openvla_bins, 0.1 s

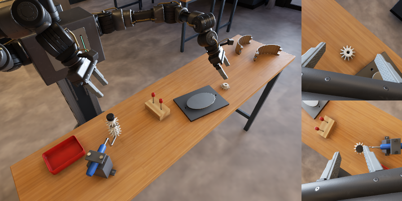R -174 -44 662, 46 61 65, -12 76 -63, 50. L 406 -162 1005, 61 68 40, -35 69 -64, 110. Camera 747, -5 -69 -72

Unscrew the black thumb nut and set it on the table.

129 136 133 129 126 142 116 128 128 128 128 128 128 255
